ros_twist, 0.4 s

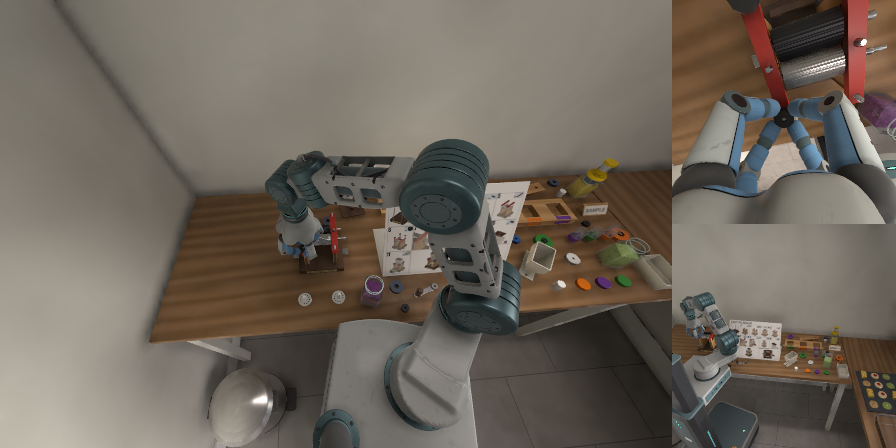R 333 329 158, 0 0 -100, -72 -69 0, 20, tips 0 -20 157, 20 0 156, 0 19 156, -20 0 156. Base. Head 10 55. Camera 11 176 767, 56 10 -82, 17 -98 0

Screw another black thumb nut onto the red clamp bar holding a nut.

twist: {linear: {x: 0.000, y: 0.001, z: 0.002}, angular: {x: 0.00, y: 0.00, z: -1.95}}
gripper: {position: 0.005}
thumb: {thumb_x: 0.000, thumb_y: 0.004, thumb_z: -0.002}
index: {index_x: -0.011, index_y: 0.000, index_z: -0.006}
middle: {middle_x: 0.000, middle_y: -0.010, middle_z: -0.005}
ring: {ring_x: 0.010, ring_y: 0.000, ring_z: -0.003}
cmd_vel: {linear: {x: 0.000, y: 0.000}, angular: {z: 0.000}}
head: {pan: 0.00, tilt: 0.00}
